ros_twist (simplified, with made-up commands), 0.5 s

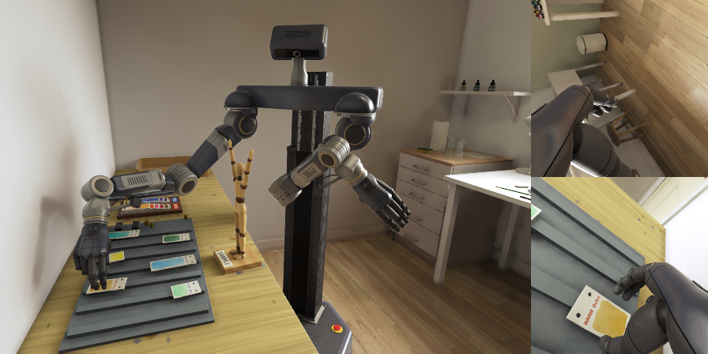R 657 -280 47, 2 2 -100, 74 67 3, 57, tips 15 11 124, 24 82 126, 6 83 125, -10 40 67, -21 39 60. L 200 342 185, -70 29 -65, -58 -76 29, 96, tips 15 12 123, 21 -106 124, 4 -106 125, -13 -107 122, -28 -104 102. Base. Camera 1119 432 533, -86 -44 -27, -46 89 1

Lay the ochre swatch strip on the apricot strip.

right_twist: {linear: {x: 0.002, y: -0.003, z: -0.020}, angular: {x: -0.01, y: -0.01, z: -0.02}}
right_gripper: {position: 0.057}
right_thumb: {thumb_x: 0.000, thumb_y: 0.000, thumb_z: 0.000}
right_index: {index_x: 0.000, index_y: 0.000, index_z: 0.000}
right_middle: {middle_x: 0.000, middle_y: 0.000, middle_z: 0.000}
right_ring: {ring_x: 0.000, ring_y: 0.000, ring_z: 0.000}
right_little: {little_x: 0.000, little_y: 0.000, little_z: 0.000}
left_twist: {linear: {x: 0.000, y: 0.000, z: 0.000}, angular: {x: 0.00, y: 0.00, z: 0.00}}
left_gripper: {position: 0.096}
left_thumb: {thumb_x: 0.000, thumb_y: 0.000, thumb_z: 0.000}
left_index: {index_x: 0.000, index_y: 0.000, index_z: 0.000}
left_middle: {middle_x: 0.000, middle_y: 0.000, middle_z: 0.000}
left_ring: {ring_x: 0.000, ring_y: 0.000, ring_z: 0.000}
left_little: {little_x: 0.000, little_y: 0.000, little_z: 0.000}
cmd_vel: {linear: {x: 0.000, y: 0.000}, angular: {z: 0.000}}
